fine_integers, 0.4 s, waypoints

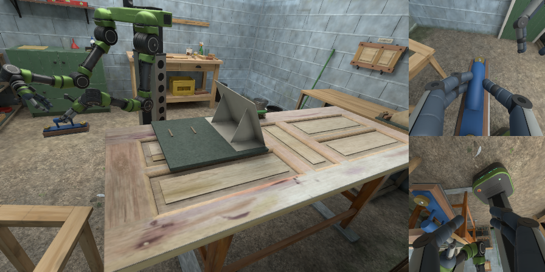R 581 -90 860, -50 29 -82, -50 -86 0, 46, tips 0 -32 145, 12 31 147, -12 31 147. L 564 75 848, 66 -39 -64, -50 -86 1, 18, tips 0 17 143, 12 -16 145, -12 -20 146. Base. Camera 904 1234 1373, -73 -47 -51, -58 81 10
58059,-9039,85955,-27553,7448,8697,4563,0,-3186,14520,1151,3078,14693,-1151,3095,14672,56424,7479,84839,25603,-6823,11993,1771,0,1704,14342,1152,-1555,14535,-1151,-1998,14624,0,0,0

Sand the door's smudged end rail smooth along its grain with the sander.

58050,-9064,85909,-27544,7443,8696,4559,0,-3136,14547,1151,3063,14697,-1151,3026,14607,56306,9024,85411,25928,-6225,12158,323,0,-522,13241,1152,67,13876,-1151,679,13316,-6,3,1
